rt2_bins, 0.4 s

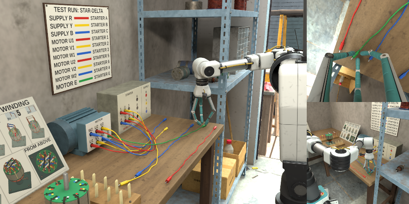R 433 -503 26, -2 -9 -100, 99 -12 -1, 19, tips 0 -17 200, 14 8 199, -13 7 199. Base. Camera 74 900 533, 40 -88 -27, -91 -41 -1

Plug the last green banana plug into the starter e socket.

0 127 128 120 128 129 127 230 128 125 129 132 130 130 123 131 130 128 128 128
